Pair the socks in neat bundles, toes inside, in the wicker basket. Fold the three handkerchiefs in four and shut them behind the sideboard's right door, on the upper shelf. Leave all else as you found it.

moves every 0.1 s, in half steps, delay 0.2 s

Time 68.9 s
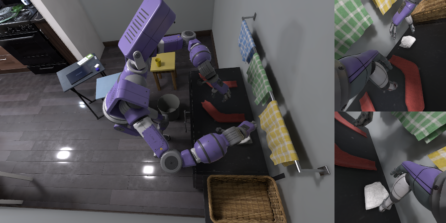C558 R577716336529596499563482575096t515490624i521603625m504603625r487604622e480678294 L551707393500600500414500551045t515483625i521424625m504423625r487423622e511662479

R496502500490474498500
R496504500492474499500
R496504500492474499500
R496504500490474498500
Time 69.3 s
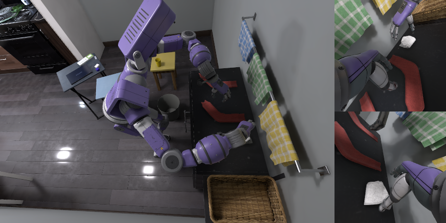C558 R576716336531595499547486587096t515490624i521603625m504603625r487604622e482678295 L551707393500600500414500551045t515483625i521424625m504423625r487423622e511662479

R497504501490474498500
R497506501490472498500
R497508501492472499500
R496508500492474499500
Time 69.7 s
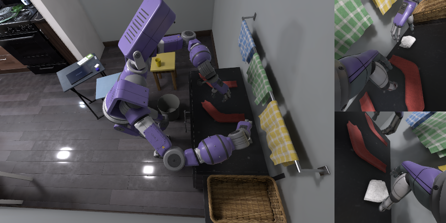C558 R576717336533594498530491595096t515490624i521603625m504603625r487604622e484677297 L551707393500600500414500551045t515483625i521424625m504423625r487423622e511662479

R498506499490476498500
R500506500492478499500
R500506500494484500500
hold
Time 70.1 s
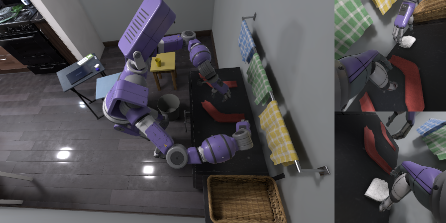C558 R575719336534594499510497599096t515490624i521603625m504603625r487604622e488677299 L551707393500600500414500551045t515483625i521424625m504423625r487423622e511662479

hold
hold
R502510501
R504522500
R506534500e505504508
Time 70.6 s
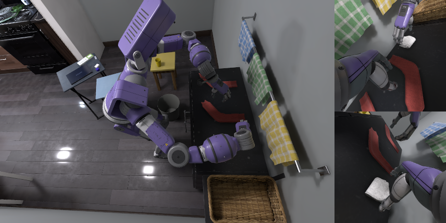C558 R575719336535594498508499600096t515490624i521603625m504603625r487604622e488677300 L551707393500600500414500551045t515483625i521424625m504423625r487423622e511662479

R509540499
R509542499
R507542498
R506534500
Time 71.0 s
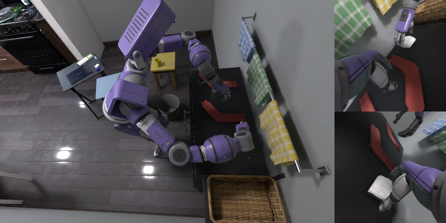C558 R577727336534594498508499600096t515490624i521603625m504603625r487604622e490679303 L551707393500600500414500551045t515483625i521424625m504423625r487423622e511661479

R504526500
R502514501
hold
hold
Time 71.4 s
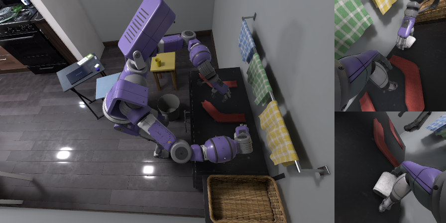C558 R578734336534594499509498600096t515490624i521603625m504603625r487604622e491681305 L551707393500600500414500551045t515483625i521424625m504423625r487423622e511661479

hold
R503500499502498501500t500508501i500496500m500494500r500495500
R504500500t500514501i500490500m500489500r500489500
R504500501503500499500t500513500i500489500m500488500r500489500
